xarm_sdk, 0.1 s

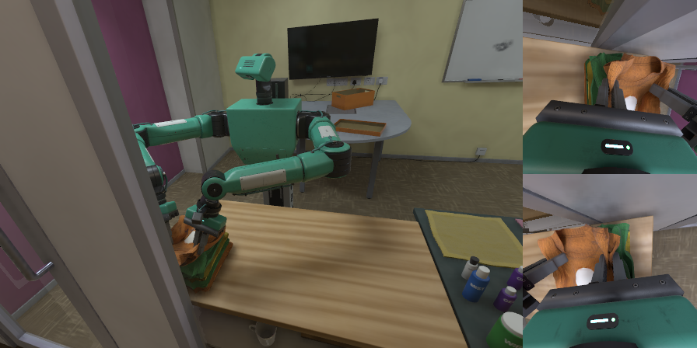R 726 -153 925, 31 26 -91, 9 -96 -25, 12. L 731 -37 926, 32 -26 -91, -8 -96 25, 7. Base. Camera 1183 331 1458, -83 -28 -48, -28 96 -7
right.set_servo_cartesian([726.3, -152.9, 925.1, -164.8, -19.1, 0.4])
right.set_gripper_position(92)
left.set_servo_cartesian([731.1, -37.4, 925.9, 164.7, -19.1, 0.1])
left.set_gripper_position(53)
base.move(0.0, 0.0, 0.0)

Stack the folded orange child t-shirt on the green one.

right.set_servo_cartesian([728.2, -152.2, 917.1, -165.1, -18.1, 0.5])
right.set_gripper_position(52)
left.set_servo_cartesian([732.4, -37.2, 917.5, 164.8, -18.6, 0.0])
left.set_gripper_position(38)
base.move(0.0, -0.1, 0.0)
